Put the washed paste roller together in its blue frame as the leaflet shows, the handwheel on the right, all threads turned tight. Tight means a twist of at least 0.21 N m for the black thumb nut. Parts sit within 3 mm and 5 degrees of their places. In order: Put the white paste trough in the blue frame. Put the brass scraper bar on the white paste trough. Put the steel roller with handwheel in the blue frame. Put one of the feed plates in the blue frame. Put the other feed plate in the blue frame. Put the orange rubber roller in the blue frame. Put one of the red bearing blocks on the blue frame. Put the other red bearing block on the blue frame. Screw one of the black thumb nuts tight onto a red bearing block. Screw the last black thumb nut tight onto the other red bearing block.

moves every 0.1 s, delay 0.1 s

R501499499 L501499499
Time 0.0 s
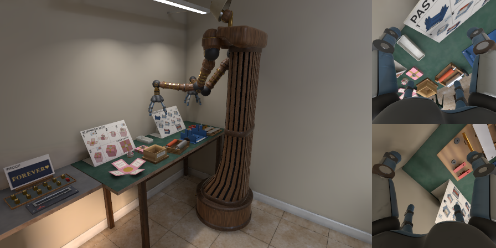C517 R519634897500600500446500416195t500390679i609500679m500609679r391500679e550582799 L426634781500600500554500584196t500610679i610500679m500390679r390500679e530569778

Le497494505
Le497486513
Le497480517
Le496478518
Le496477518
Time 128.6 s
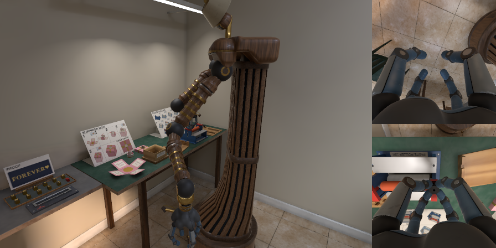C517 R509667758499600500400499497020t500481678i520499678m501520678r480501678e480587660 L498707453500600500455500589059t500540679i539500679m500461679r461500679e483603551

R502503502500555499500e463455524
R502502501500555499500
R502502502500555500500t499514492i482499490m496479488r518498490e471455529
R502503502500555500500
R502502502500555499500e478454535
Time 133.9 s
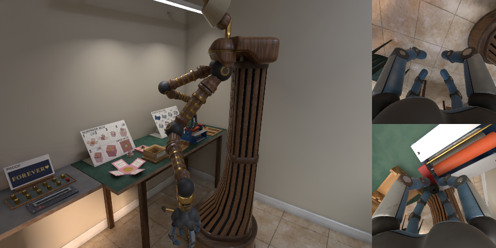C517 R509667758500600500596500473035t500473679i528500679m500528679r473500679e459560676 L498707453500600500455500589059t500540679i539500679m500461679r461500679e483603550

R502501501500446501500
R501501501500446500500
R501501501500446501500
R502501501500446501500
R502500501499447501500
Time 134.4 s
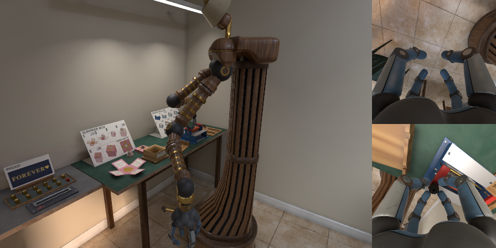C517 R509667758501600501571499570035t500473679i528500679m500528679r473500679e477584660 L499707453500600500455500589059t500540679i539500679m500461679r461500679e483603550

R502500501499447500500e547541490
R501501502499446500500
R501501502499446501500
R502501501499446501500
R502501501499447501500
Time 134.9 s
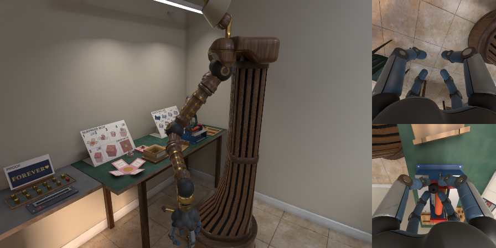C517 R509667758501600500475500597035t500473679i528500679m500528679r473500679e503606655 L499707453500600500455500589059t500540679i539500679m500461679r461500679e483603550

R502500501499447501500
R501500501499446501500e549525510
R501501501499446501500
R501501501499446501500
R502500501500447500500t500504500i496500500m500495500r504500500
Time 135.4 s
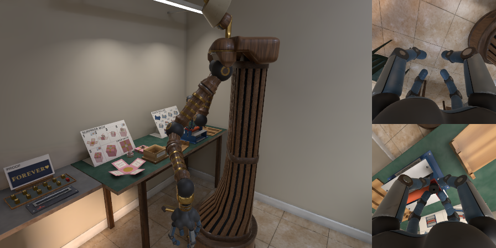C517 R509667758500600500404500527035t500473679i528500679m500528679r473500679e530620659 L499707453500600500455500589059t500540679i539500679m500461679r461500679e483603550

R502500501500447500500t500509500i491500500m500490500r510500500e533512514
R501500501499460500500t500512500i488500500m500488499r512500500
R501500502499501501500t500505500i493500500m500493499r506500500
R501500501499539501500t500502498i497500498m500495497r503500498
R501501501500554500500t500507495i489500493m499486492r511499493e469489488
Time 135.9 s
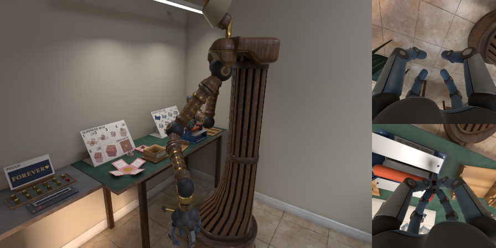C517 R509667758500600500408500461022t500480680i522500681m501522681r479501681e542625664 L499707453500600500455500589059t500540679i539500679m500461679r461500679e483603550

R501501501500556500500t500513492i481501488m499478487r519498488
R501500501500555500500t500516491i477502487m498476486r522498487
R501500501500554500500i478502487e458481489
R501499501501554500500
R501499501501554500500
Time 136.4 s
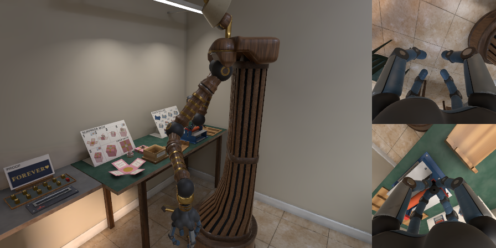C517 R509668758500600500420500560020t500480679i521499679m501520679r481501679e522616657 L498707453500600500455500589059t500540679i539500679m500461679r461500679e483603550

R501499501500554500500i479503488
R500499501500554500500e450467499
R500499501500554500500
R501499501500554499500
R500499501501554499500
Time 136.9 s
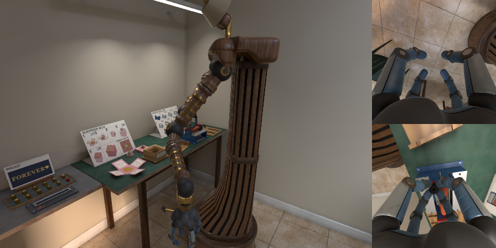C517 R509668758499600499512501599020t500480679i520499679m501520679r481500679e494599656 L498707453500600500455500589059t500540679i539500679m500461679r461500679e483603550

R500499501501554499500
R501499501500554500500
R501499502500554500500
R501499502501554499500
R501499501501554499500i479503488m498478487r521497488
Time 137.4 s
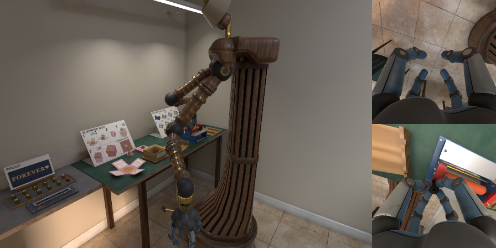C517 R509668758499600499592501539020t500480679i520499678m501520679r480500679e469576666 L498707453500600500455500589059t500540679i539500679m500461679r461500679e483603550

R501499501500554500500
R501499502500554500500
R501499502500554499500e480457529
R501499501500554499500
R501499501500554500500
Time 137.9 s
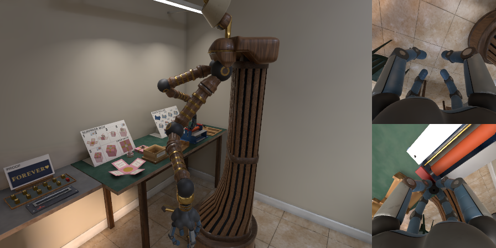C517 R509668758500600500580500440020t500480678i520500678m500520679r480500679e455552683 L498707453500600500455500589059t500540679i539500679m500461679r461500679e483603550

R501499501500554500500
R501499501500554499500
R501499501500554499500t500510495i486502493m499485492r515498492
R501499501500554500500t500502499i497500498m500496498r504500498
R501499501500547500500t500499500i501500500m500501500r499500500
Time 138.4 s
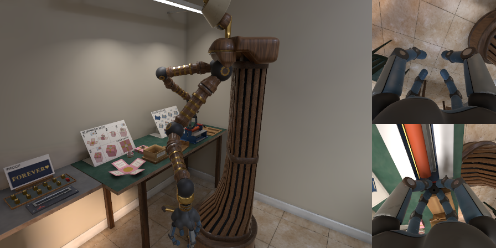C517 R509668758500600500488500401020t500480678i520500679m500520679r480500679e451530706 L498707453500600500455500589059t500540679i539500679m500461679r461500679e483603550

R501499501500526500500t500498500i501500500r498499500
Rt500498500i501500500m499501500r498499500
R500500500499500499500t500497500i501500499m499501499r497499500
Rt500494500i505500499m499505499r494500500
R501500500t500495500i506500499m499506498
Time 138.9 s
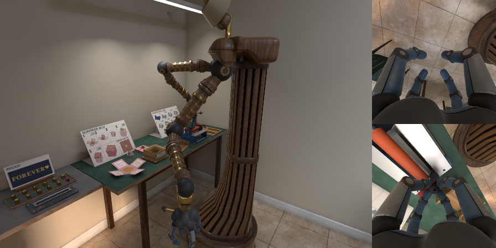C517 R509667758500600500446500416027t500477679i523500679m501524680r478500679e452520718 L499707453500600500455500589059t500540679i539500679m500461679r461500679e483603550

Rm500504499
R502500500500493501500i502500500
R501500500500472501500i500500501
R501500500500454500500
R501500499500447500500
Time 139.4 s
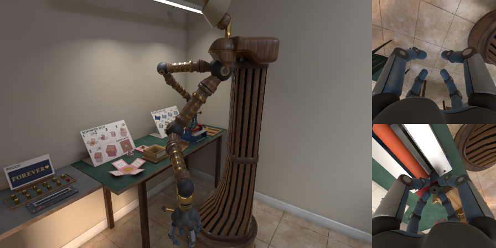C517 R509667758500600500464500407036t500473679i529500678m500528678r472500679e451524713 L499707453500600500455500589059t500540679i539500679m500461679r461500679e483603550

R501500500500446500500
R501500501501446500500
R501501501501446501500
R502501501500446501500
R502500501500446501500
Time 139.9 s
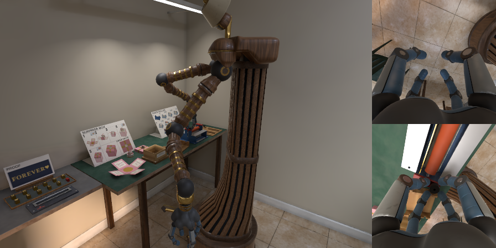C517 R509667758501600500562500421036t500473679i528500679m500528678r472500679e453545688 L498707453500600500455500589059t500540679i539500679m500461679r461500679e483603550

R502500501500446501500
R502501501500447500500
R501501501500447500500
R501501501499446501500
R502501501499446501500e536546475
